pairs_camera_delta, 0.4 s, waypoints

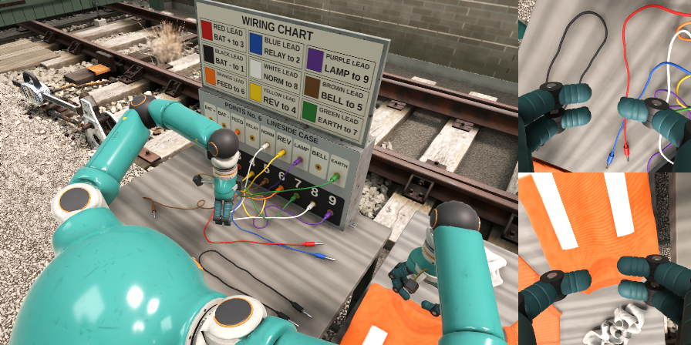R 328 269 751, -1 79 61, -66 -46 59, 21, tips 0 -20 129, 12 18 131, -12 19 130. L -87 118 979, -2 79 61, 16 -60 78, 21, tips 0 20 130, 12 -19 131, -12 -19 131. Base. Camera 1705, 1 -79 -62

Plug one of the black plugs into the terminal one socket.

R: position x=+0 y=+0 z=+0 rotation rx=+0.1 ry=+0.0 rz=+0.0 grip=-1 thumb thumb_x=+0 thumb_y=+0 thumb_z=+1 index index_x=+0 index_y=+1 index_z=+0 middle middle_x=+0 middle_y=+1 middle_z=+0 | L: position x=+109 y=+80 z=-68 rotation rx=-0.5 ry=+15.6 rz=+11.7 grip=+1 thumb thumb_x=+0 thumb_y=+0 thumb_z=+0 index index_x=+0 index_y=+0 index_z=+0 middle middle_x=+0 middle_y=+0 middle_z=+0 | base forward=+0 left=+0 turn_left=+0.0
